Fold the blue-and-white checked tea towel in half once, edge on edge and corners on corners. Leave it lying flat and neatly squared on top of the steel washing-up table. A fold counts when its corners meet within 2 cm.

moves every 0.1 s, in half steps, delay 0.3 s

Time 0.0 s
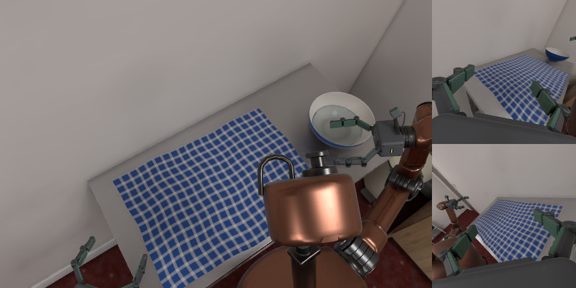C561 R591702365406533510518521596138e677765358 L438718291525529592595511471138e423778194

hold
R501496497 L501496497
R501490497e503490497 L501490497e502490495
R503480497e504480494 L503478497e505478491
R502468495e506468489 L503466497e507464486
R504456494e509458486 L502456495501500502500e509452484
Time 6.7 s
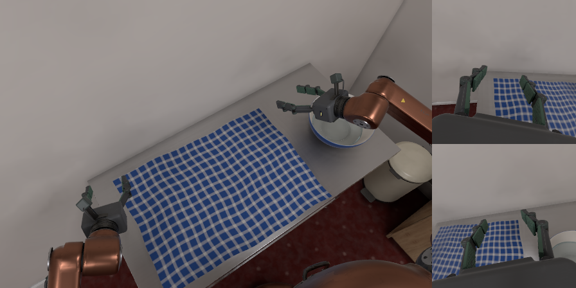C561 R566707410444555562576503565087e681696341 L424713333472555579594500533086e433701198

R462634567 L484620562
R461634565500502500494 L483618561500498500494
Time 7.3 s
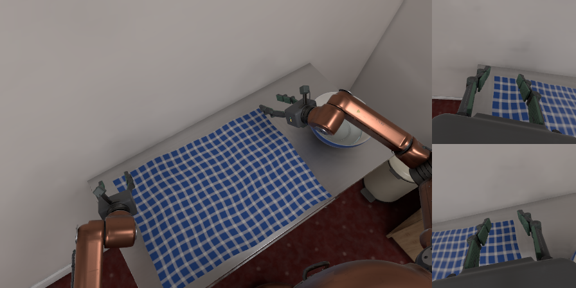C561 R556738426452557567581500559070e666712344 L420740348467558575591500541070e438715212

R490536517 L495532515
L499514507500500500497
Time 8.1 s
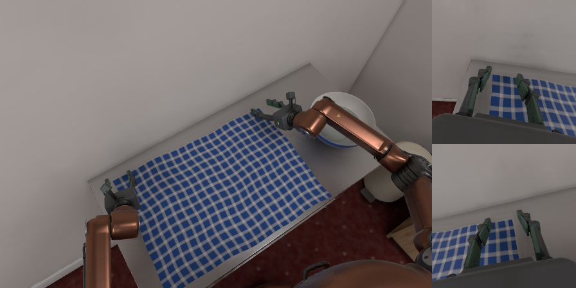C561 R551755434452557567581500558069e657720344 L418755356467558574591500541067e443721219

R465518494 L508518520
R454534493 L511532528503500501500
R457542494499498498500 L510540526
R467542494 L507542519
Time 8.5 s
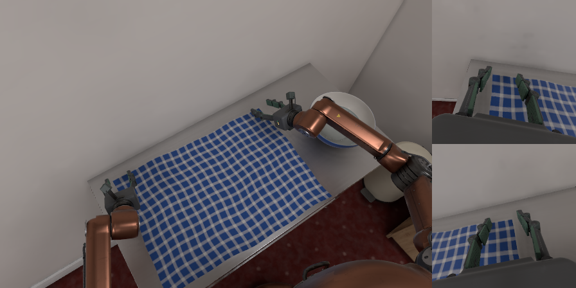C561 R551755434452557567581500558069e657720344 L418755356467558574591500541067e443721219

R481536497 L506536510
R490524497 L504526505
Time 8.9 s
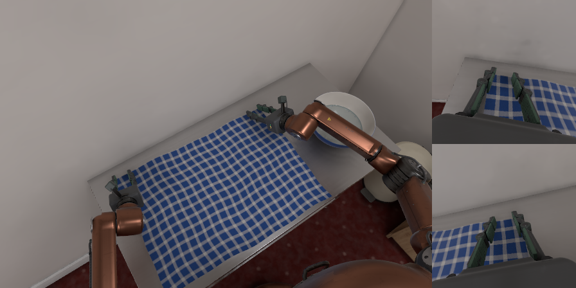C561 R544761433451558566581500559044e651723344 L419761360466557575591500541044e446723223

hold
hold
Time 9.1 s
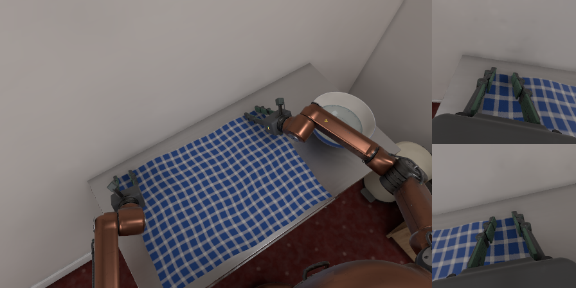C561 R543764433451558566580500559044e650724344 L420764361466557575591500541044e446724224

R500502500 L500500500
R499504498 L500502500
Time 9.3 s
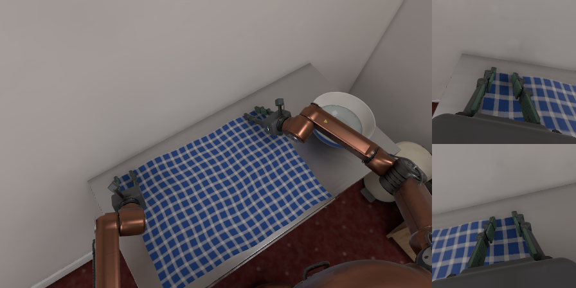C561 R543764433451558566580500559044e650724344 L420764361466557575591500541044e447725224

R499506498 L500504500
R501508497 L500506500
R502510499 L500508500
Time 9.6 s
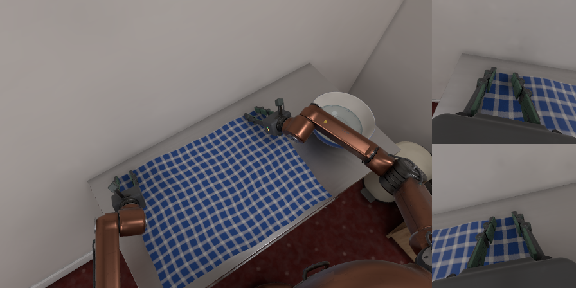C561 R543764433451558566580500560044e650724344 L420764361466557575591500541044e447725224

R502512499 L500510500
R497512499500500500490 L503510501499498498490
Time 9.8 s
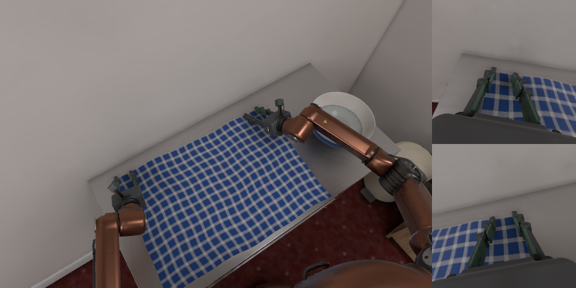C561 R543765433451558566580500560044e650724343 L420764361466557575591500541044e447725224

R494512496500500500490 L506508504
R489512494499500498490 L509508507497500499490
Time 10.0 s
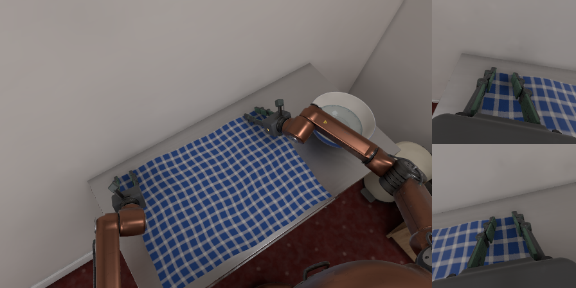C561 R543765433451557566580500560044e650725343 L420765361466557575591500541044e447725224

R486510493497500499490 L513508510497500499490
R484510491497500499490 L513510510497500499490
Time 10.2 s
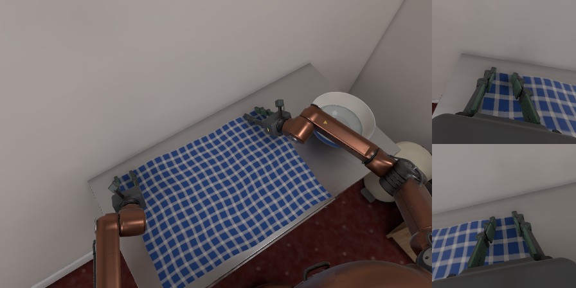C561 R543765433451557566580500560044e650725343 L420765361466556575591500541044e447725224

R482510492497500499490 L515508511499500498490
R484510491497500499490 L515508511499500498490
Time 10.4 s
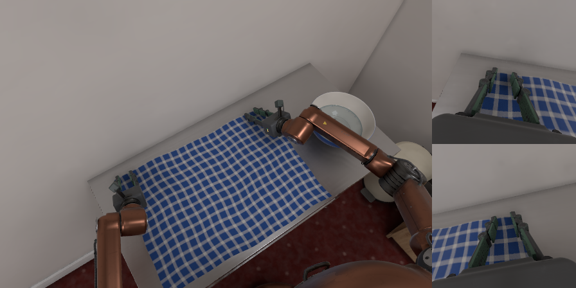C561 R543765433451556567580499560034e649725343 L420765361466556575591500541034e447725224

R484510491497500499490 L514508509497500499490
R486510493498500501491 L512508508497500499490
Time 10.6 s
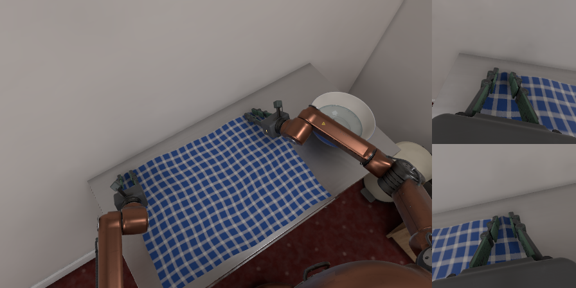C561 R542765432451556567580499560028e649726343 L421765362466556575591500541031e448726225

R489508494498500501494 L509508505497500499493
R494508496 L505508502500500500495
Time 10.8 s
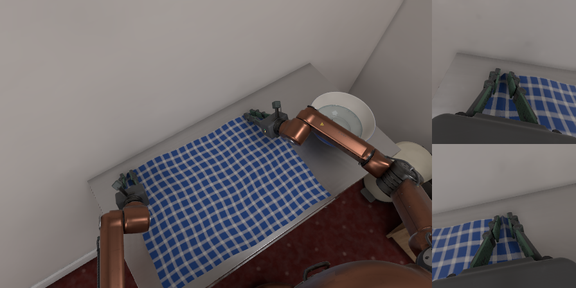C561 R540765432451557567580499560018e648726343 L423765363466556575591500541020e448726226

hold
hold
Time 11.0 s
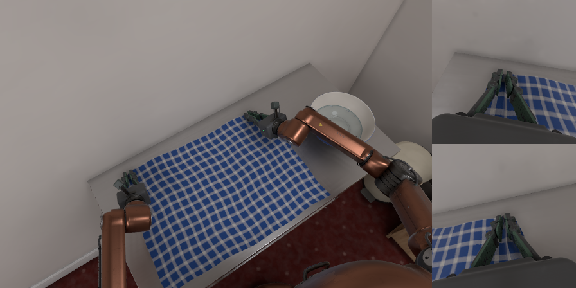C561 R539765431451557567580499560009e647726343 L423765364466557575591500541011e449726227

hold
hold
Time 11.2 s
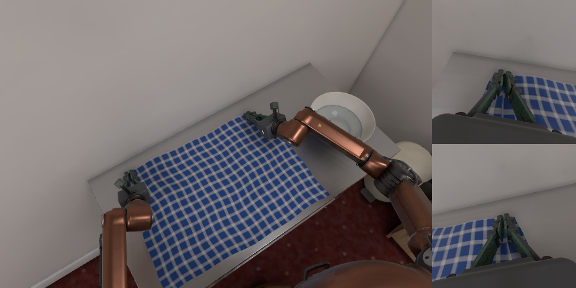C561 R538765431451556567580499560002e646727343 L424765364466557575591500541003e449726227

L497506499497500499500
R500498500 L497498499
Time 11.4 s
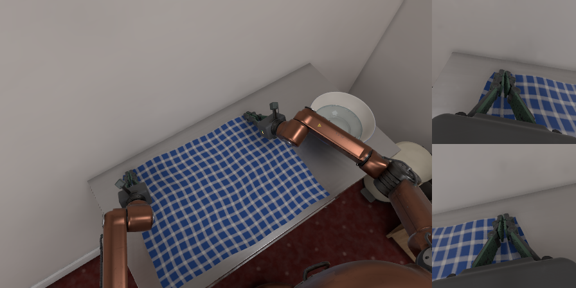C561 R538765431451556567580499560003e646727343 L424765364466556576591500541002e449727227

R500482500497500499500 L497482499
R501454502 L498454501
R499418503 L498418501
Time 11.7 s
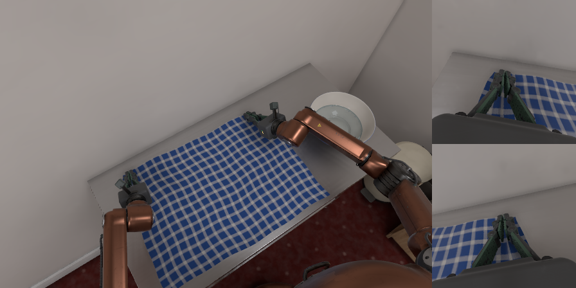C561 R538765431451556567580499560003e646727343 L424765364466556575591500541002e449727227

R498390505 L498388501500498500500
R494372507 L496372501
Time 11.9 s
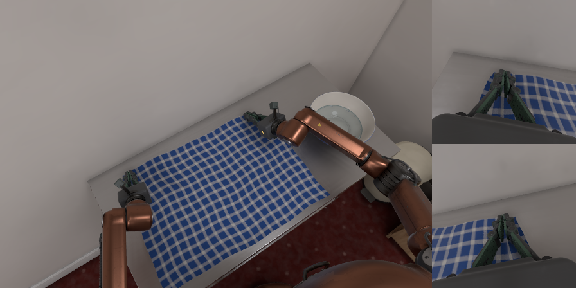C561 R538765431451557566580499560003e646726343 L424764364466557575591500541002e449726227

R492364512 L494364502500498500500
R489360511501498502500 L494360502500498500500
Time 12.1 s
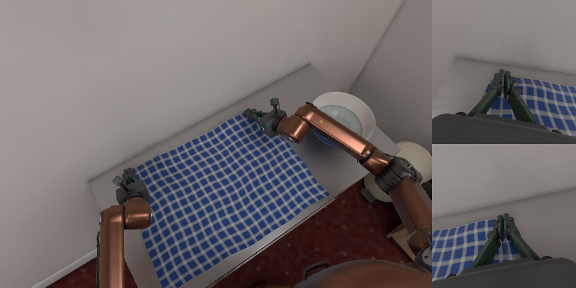C561 R538760431451557566580499560003e647725344 L424760364466557575591500541002e447724227

R488358513 L492358501503496501500
R486356514501496504500 L492356501
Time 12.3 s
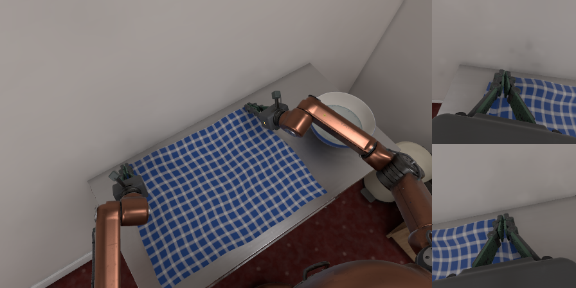C561 R538748432451557566580500560003e647721347 L424748364466557575591500542002e445721228

R485356517 L493358503503496501500
R485358517503496501500 L490356502503496501500
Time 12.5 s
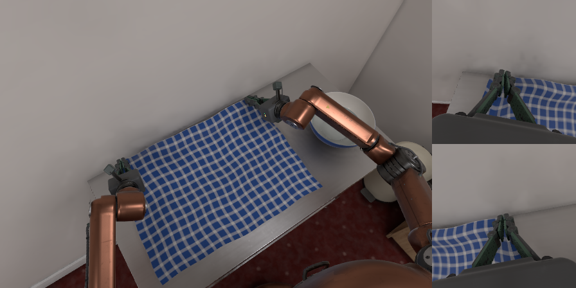C561 R537737433451557566580500560003e646717349 L423737365465557575591500542002e443717229

R485356517503496503500 L490358502
R485356517 L490358502503496503500
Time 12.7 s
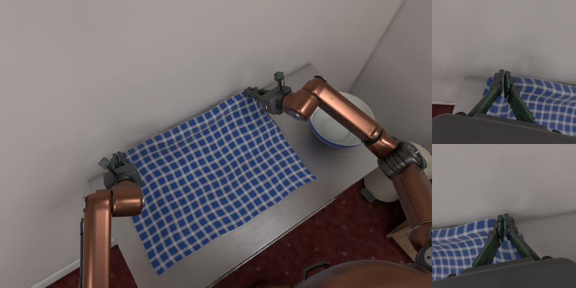C561 R536726434450556566580500561003e645712352 L423726365464556575590500543002e441712230

R487356516504498505500 L490358502
R486358514503498503500 L492358501505496502500
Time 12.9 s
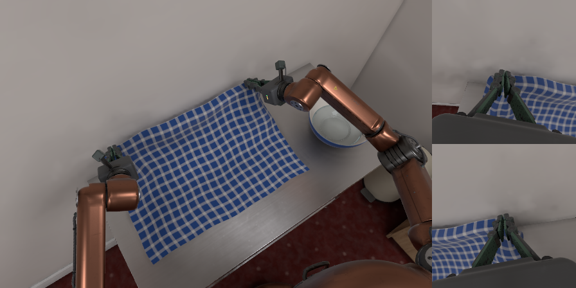C561 R534715435449556565579500561003e643707355 L422715365464556575590500544002e440707232

R488358513506498504500 L492358501505498502500
R488358513506498504500 L492358501506498504500
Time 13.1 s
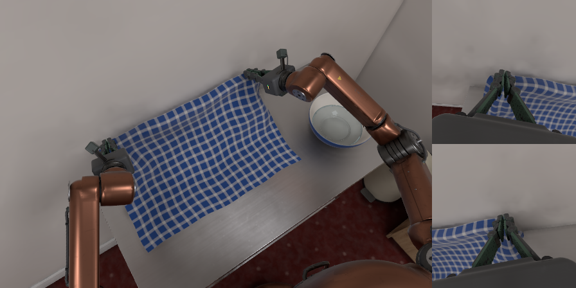C561 R533704437448555565578500562003e641702357 L421704365463555575589500545002e438702234

R489358511506498504500 L494358500506498504500
R491356510507498506500 L496356500506498504500
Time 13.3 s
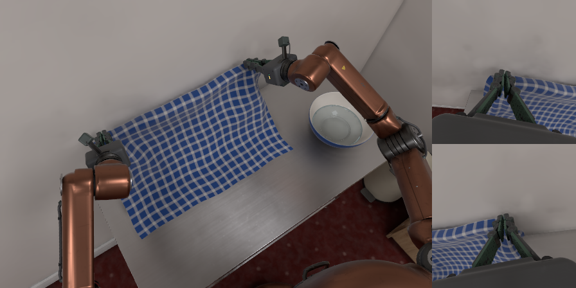C561 R532696437447554566578501562003e639696359 L421696365462554575589500545002e437696237

R494362507507498506500 L497362499508498503500
R498372505507498506500 L497374499506498504500
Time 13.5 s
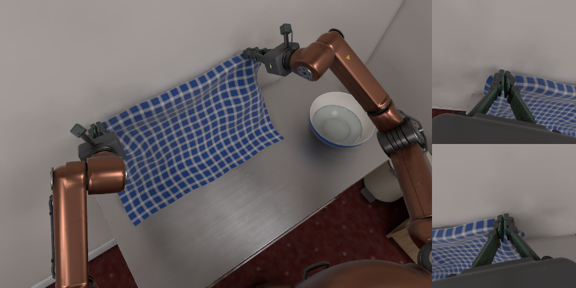C561 R531682439446552566578500563003e636691361 L420682366461552576589500546002e437691239

R501390502506500504500 L499390498506498504500
R502406499506500504500 L500406496506498504500
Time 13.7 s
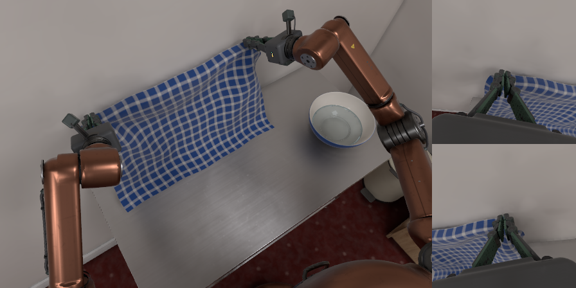C561 R530674439445551566577500563003e634685362 L419674366460551576589500546002e436685241

R505432491 L505432491
R512462482 L510462481
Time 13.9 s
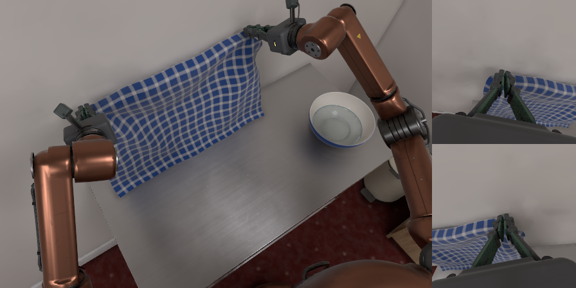C561 R530662440444549567577501564003e632680363 L419661366459549577588500547002e436680243

R522498468500500500500 L520498468
R529532454499500498500 L529532454498500501500e488532464
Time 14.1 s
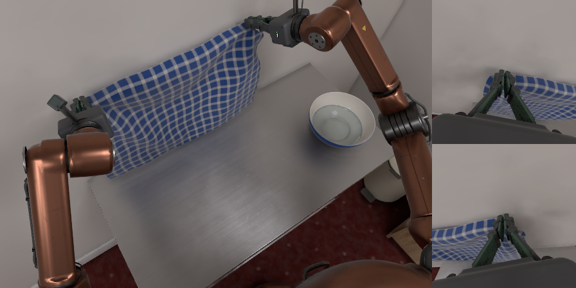C561 R530656440444548567577501564003e630676364 L419656366459548577588500547002e437675244

R537558442497500497500e556544490 L537558442497500499500
R542574433497500497500 L542572433495500498500
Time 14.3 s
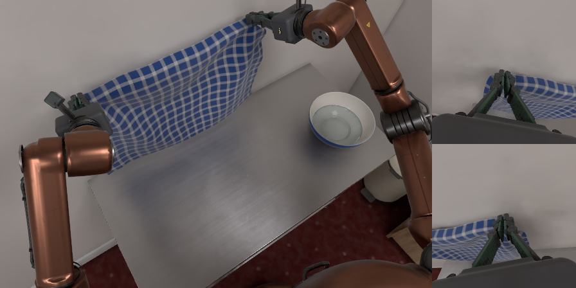C561 R531651439443546568577501564003e630674364 L420651364458547578588500547002e437673244

R546584428494500496500 L546582428494500496500
R549590424494500496500 L549588424494500496500
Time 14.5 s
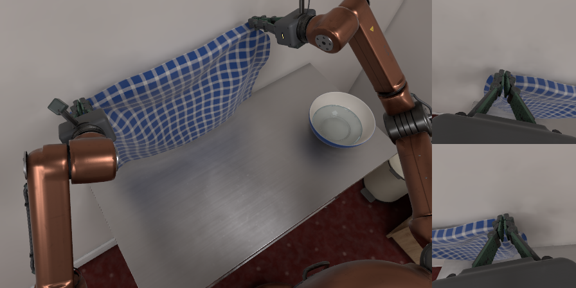C561 R533654435443547568577500564003e633675363 L422654361458547578588500547002e436674242

R552594421493500494500 L552594421492500497500
R553596418493500494500 L553596418492500497500
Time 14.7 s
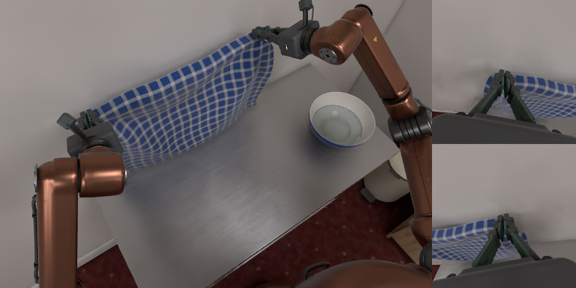C561 R536660430444548567577501564003e638679363 L426659356458548577588500547002e434679238

R553596416493500492500 L553598418491500495500
R553598416493500492500 L553598418491500495500
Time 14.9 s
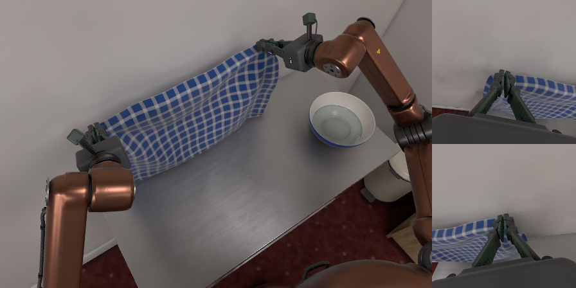C561 R540666424444549567577501564003e644683361 L429666350459549577588500547002e433683233

R552598419491500493500 L552598419489500494500
R552598419491500493500 L553596418489500494500
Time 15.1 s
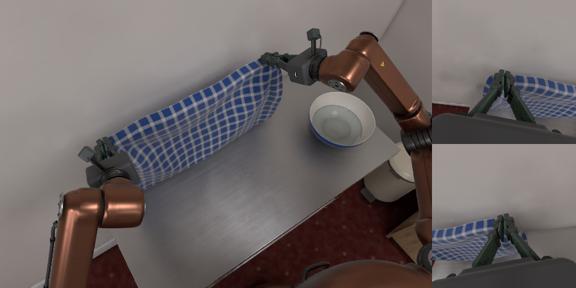C561 R544674418445551566577501564003e650686359 L433673344459551576588500547002e432687228

R552596419491500493500e568534460 L553596418489500494500
R553596418491500493500e567530458 L553596418489500494500
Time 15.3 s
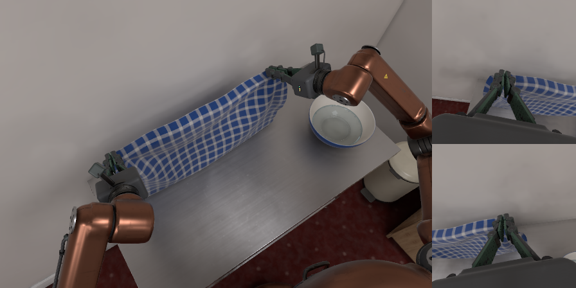C561 R548681412446553565577500564003e656689356 L437681337460553575588500547002e431690222

R553596416490500491500e565530457 L552596419489500494500
R553596416490500491500 L552596419489500494500
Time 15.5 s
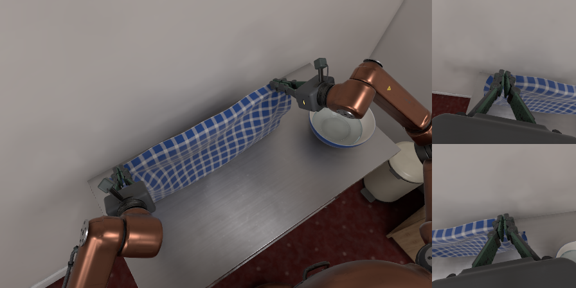C561 R552689406447555564577500564003e662692353 L441688331461555573588500547002e431693217

R550594420490498491500 L550594422489500494500
R547590425490498491500 L550590426487500494500
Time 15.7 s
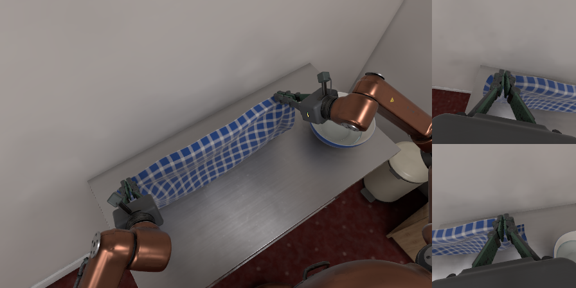C561 R555694401447557563577500564003e668694350 L444694326461557572588500547002e431696211

R544580433491500493500 L544580433490500496500
R537568442491500493500 L538566444490500496500
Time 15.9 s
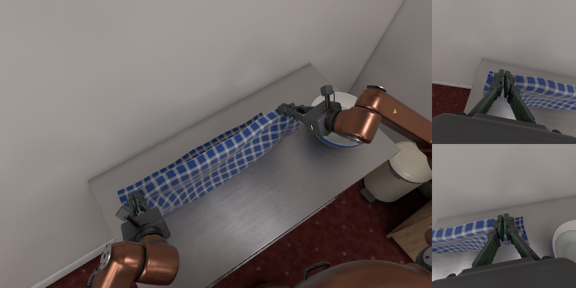C561 R560703393449560562577500564003e673696347 L449703319462560570588500547002e432698206

R527550459 L527550459
R516530474 L516528474
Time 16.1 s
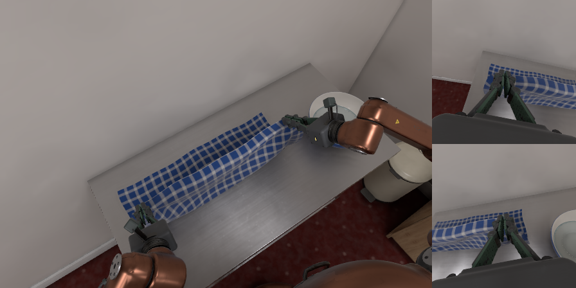C561 R563709388450562560577500564003e678698343 L452709314463562569588500547002e432701201

hold
hold
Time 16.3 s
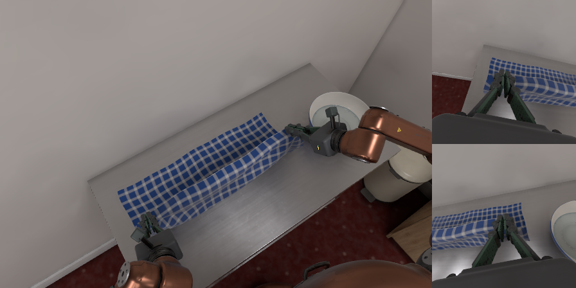C561 R566716382451565558577501564003e681699340 L456716308464565567588500547002e433703197

hold
R500500500499500498500 L500500500
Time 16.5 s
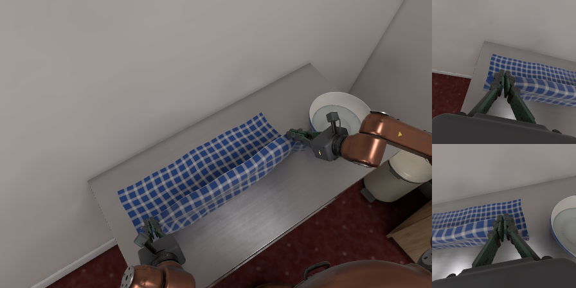C561 R568718380451565558577501564003e683700338 L457718306464565567588500547002e434704195

hold
hold
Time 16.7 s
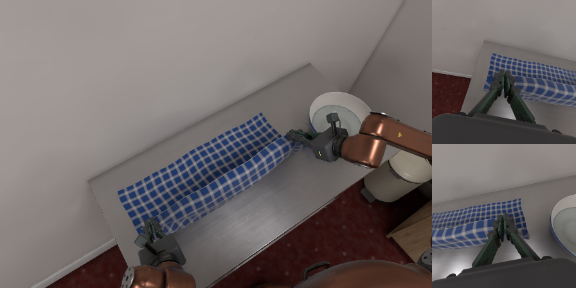C561 R568718380451566558577501564003e683700338 L457718306464566566588500547002e434704195

R500498500
hold
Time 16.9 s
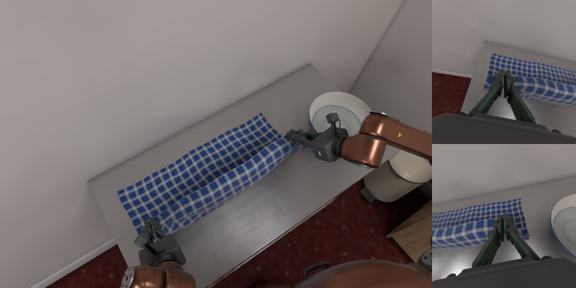C561 R568719380452566558577501564003e683700338 L457718306464566566588500547002e434704195

R501498502 L499500503
R490502517504498499500 L490502519499504503500
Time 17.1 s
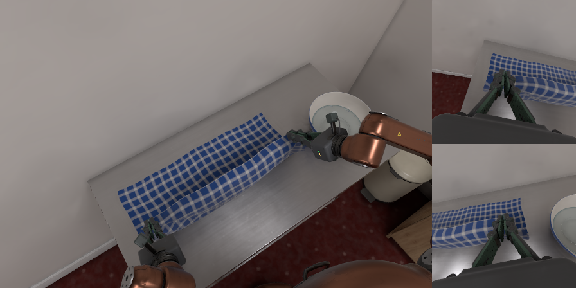C561 R568719380452566558577500564003e683700338 L457718306464566566588500547002e434704195

R478506537506496498500 L478508541498508505500
R461516563509492494500 L461514569497512510500
R449524583512490493500 L448524592498514512500
